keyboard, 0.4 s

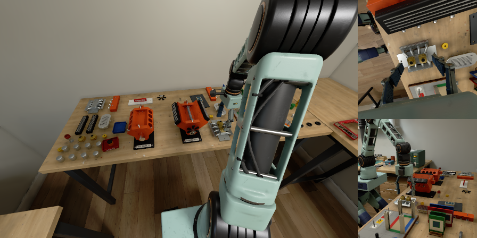R 232 516 499, 0 100 -1, -15 1 99, 92. Base. Camera 1393, 0 71 70, 100 0 0

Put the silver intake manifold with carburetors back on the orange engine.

> d1 f19
